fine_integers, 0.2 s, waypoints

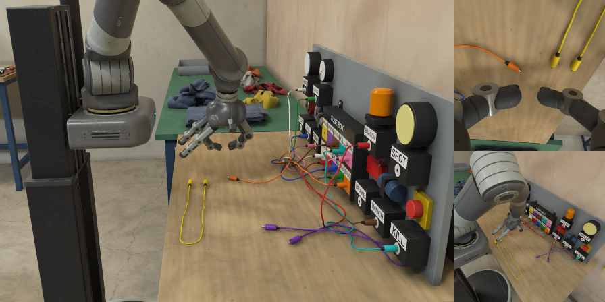R 370 56 138, -2 34 -94, -100 -8 -1, 17, tips 0 -21 158, 30 125 157, 0 19 160, -30 125 156. Base. Camera 294 -1254 573, 6 95 -32, 100 -7 -1
36991,5642,13779,-21135,19578,3611,1668,0,-2101,15806,3034,12471,15691,0,1897,16013,-3034,12523,15630,0,0,0

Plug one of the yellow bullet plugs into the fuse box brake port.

33066,6904,11779,-23404,17624,4274,1711,0,-2176,15820,3034,12507,15651,0,1870,15999,-3034,12494,15656,3,0,1
